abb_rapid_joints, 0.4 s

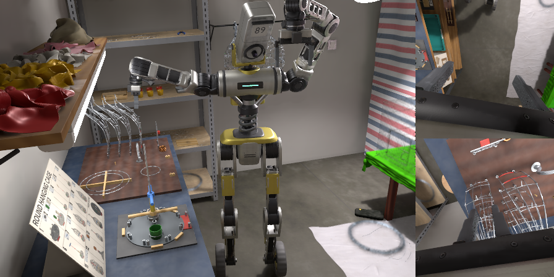R joints 139 59 53 102 -104 -80 -86, -129 -595 246, 4 -11 -99, 99 15 3, 26. L joints 159 20 -127 75 -30 105 -139, 379 136 531, 0 0 -100, 0 100 0, 110. Torso joints 483. Base. Camera 1695 -151 791, -92 -3 -38, -1 100 -6
T_ROB_R: MoveAbsJ [138.7,58.7,53.0,101.5,-104.4,-80.0,-86.1], vmax, fine, tool0;
T_ROB_R: g_MoveTo 26.4;
T_ROB_L: MoveAbsJ [158.5,19.7,-127.4,74.6,-29.8,105.0,-139.1], vmax, fine, tool0;
T_ROB_L: g_MoveTo 110.0;
Set_torso [483.5];
Set_base [0.0,0.0,0.0];

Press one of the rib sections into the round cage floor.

T_ROB_R: MoveAbsJ [140.9,61.1,50.3,100.3,-101.5,-79.8,-92.2], vmax, fine, tool0;
Set_base [-0.1,0.0,0.0];
